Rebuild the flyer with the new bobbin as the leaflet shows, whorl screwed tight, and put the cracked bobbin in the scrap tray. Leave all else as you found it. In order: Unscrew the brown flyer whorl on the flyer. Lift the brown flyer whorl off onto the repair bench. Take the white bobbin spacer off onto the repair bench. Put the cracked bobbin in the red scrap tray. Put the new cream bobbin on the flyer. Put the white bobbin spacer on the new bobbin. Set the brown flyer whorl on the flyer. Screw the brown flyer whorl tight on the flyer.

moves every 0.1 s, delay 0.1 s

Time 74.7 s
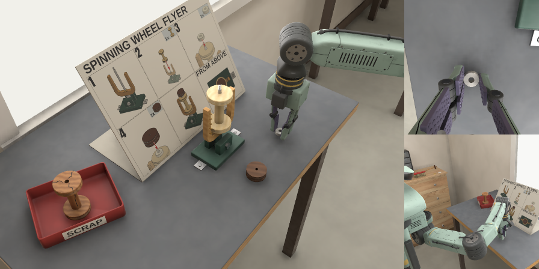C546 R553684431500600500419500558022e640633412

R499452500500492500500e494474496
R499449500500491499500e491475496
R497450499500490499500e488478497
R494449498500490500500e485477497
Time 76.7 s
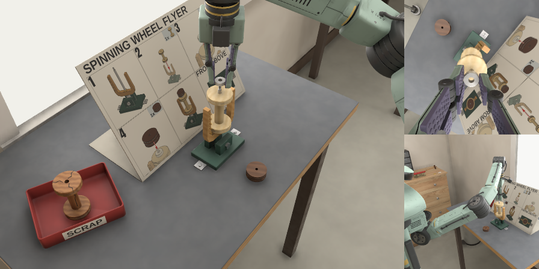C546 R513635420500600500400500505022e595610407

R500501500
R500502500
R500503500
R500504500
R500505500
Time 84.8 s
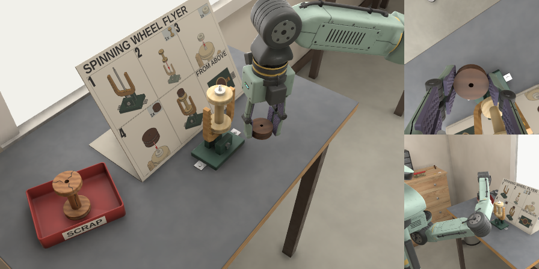C546 R534651399500600500407500464046e619620413

R494463506500482500500e489479492
R491468508500482500500e484488495
R488472511500482500500
R483480516500482500500
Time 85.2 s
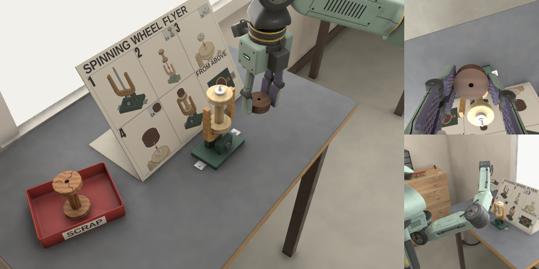C546 R531636402500600500420500440046e615611409

R478488520501482500500
R473496525501482500500e470501498
R469500529501482500500e468501496
R472504527501485500500e471503496
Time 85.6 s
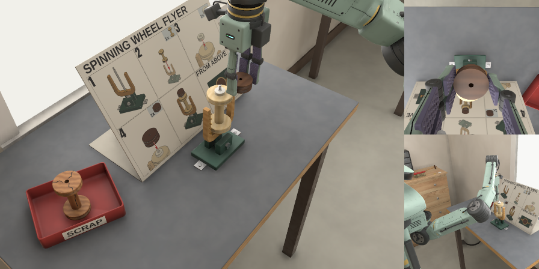C546 R521631412501600499439500421046e603611409

R477507521501488501500e478504497
R486510513501492501500
R494511506
R499508502
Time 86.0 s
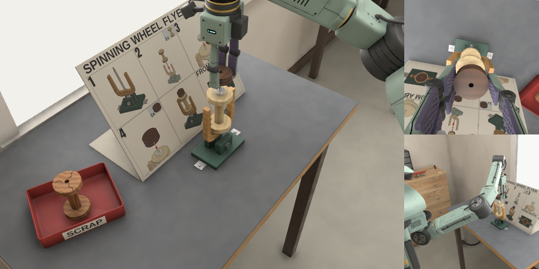C546 R513634419500600500453500412046e593612407

hold
R500501500
hold
hold
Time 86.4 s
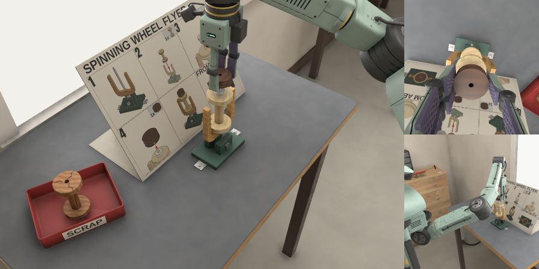C546 R513636419500600500452500412046e594613408

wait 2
R500501501
R501503501
R501504500
R500505500
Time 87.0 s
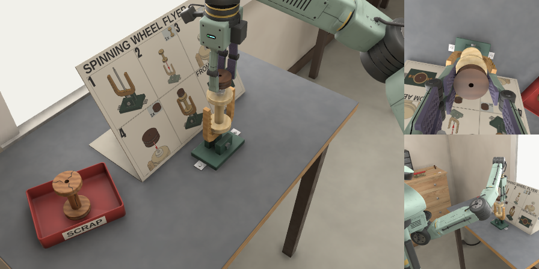C546 R513637420500600500452500412046e594614408

R500505500
R500505500
R500505500
R500504500
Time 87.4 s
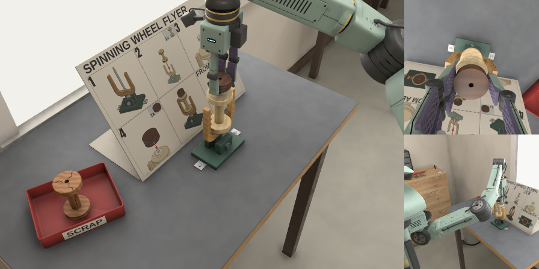C546 R513639420500600500452500412046e594615409

R500502500
hold
hold
R500501500500523500500e502496499
R500501500500546500500
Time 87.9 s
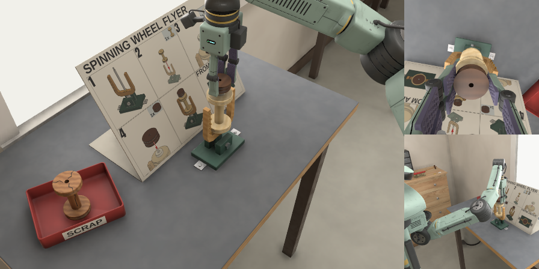C546 R513639420500600500452500412046e594616409

R500501500500557500500e504491497
R500501500500557500500
R501502500500558500500e505490497
R501502500500557500500
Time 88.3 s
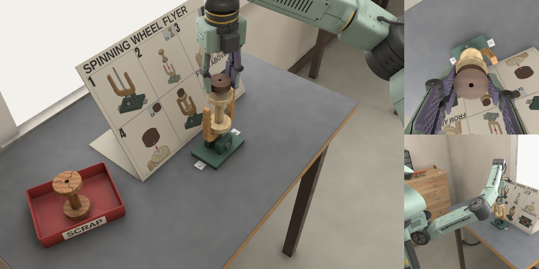C546 R513639420500600500405500468046e595612408

R501502500500558500500e505489496
R501502500500557500500
R501502500500556500500e505489495
R501502500500556500500
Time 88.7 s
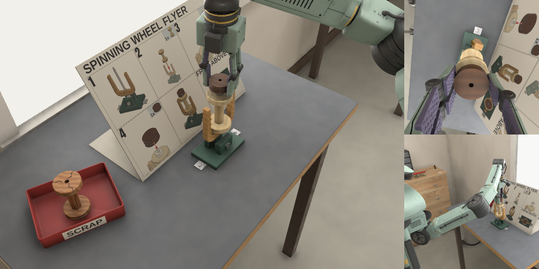C546 R513639420500600500413500549046e597608406

R501502499500558500500
R501502499500558500500
R501502499500557500500
R501502499500557500500e501503502
